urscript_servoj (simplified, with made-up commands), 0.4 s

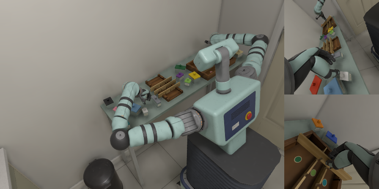R joints 88 95 -81 94 100 -110 146, 516 -549 84, 2 -3 -100, 3 -100 3, 0, tips 13 32 104, 20 45 106, 6 45 105. L joints 52 94 -23 125 137 -73 -3, 425 235 142, 0 0 -100, -36 93 0, 26, tips 12 -20 105, 20 -59 105, 5 -58 106. Torso joints 153. Base. Camera -304 648 978, 65 -35 -68, -57 -81 -13
right: servoj([1.5327, 1.6559, -1.4078, 1.6491, 1.7529, -1.9182, 2.5545])
right: rq_move(254)
right: set_thumb([0.013, 0.032, 0.104])
right: set_index([0.020, 0.045, 0.106])
right: set_middle([0.006, 0.045, 0.105])
left: servoj([0.9069, 1.6454, -0.3945, 2.1787, 2.3882, -1.2783, -0.0444])
left: rq_move(174)
left: set_thumb([0.012, -0.020, 0.105])
left: set_index([0.020, -0.059, 0.105])
left: set_middle([0.005, -0.058, 0.106])
set_torso([0.153])
set_base([0.000, 0.000, 0.0000])

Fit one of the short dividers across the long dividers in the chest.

right: servoj([1.5029, 1.6531, -1.4108, 1.6614, 1.6979, -1.8607, 2.5716])
right: rq_move(255)
right: set_thumb([0.014, 0.045, 0.099])
right: set_index([0.018, 0.038, 0.103])
right: set_middle([0.005, 0.040, 0.102])
left: servoj([0.9089, 1.6433, -0.3961, 2.1773, 2.3875, -1.2801, -0.0433])
set_base([0.000, 0.000, -0.0001])
